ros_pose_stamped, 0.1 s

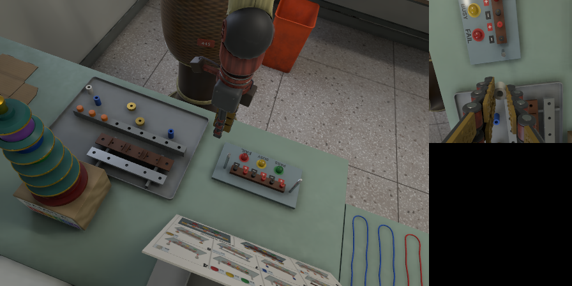R 615 62 182, -1 -1 -100, 94 -35 -1, 15. Base. Camera 1016 -1 743, -53 8 -84, -6 99 13
pose: {position: {x: 0.6149, y: 0.0618, z: 0.1815}, orientation: {x: 0.821, y: 0.571, z: -0.009, w: 0.000}}
gripper: {position: 0.0153}
base: {forward: 0.0000, left: 0.0000, turn_left: 0.000}

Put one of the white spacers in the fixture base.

pose: {position: {x: 0.6337, y: 0.0938, z: 0.1630}, orientation: {x: 0.803, y: 0.596, z: -0.004, w: -0.003}}
gripper: {position: 0.0000}
base: {forward: 0.0001, left: 0.0000, turn_left: 0.000}
